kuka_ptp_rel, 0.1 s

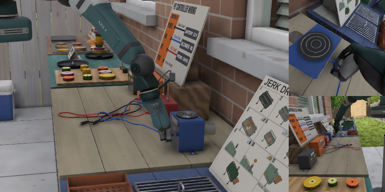R joints 71 84 49 28 50, 319 -643 31, 40 25 -88, -36 -84 -40, 0, tips 19 35 106, 19 55 108, 6 45 63. Torso joints 788. Base. Camera -503 -1612 514, 58 77 -26, 80 -60 1

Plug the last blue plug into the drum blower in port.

PTP_REL {A1 -0.15, A2 0.31, A3 -0.67, A4 0.37, A5 0.13}
GRIP(0.0)
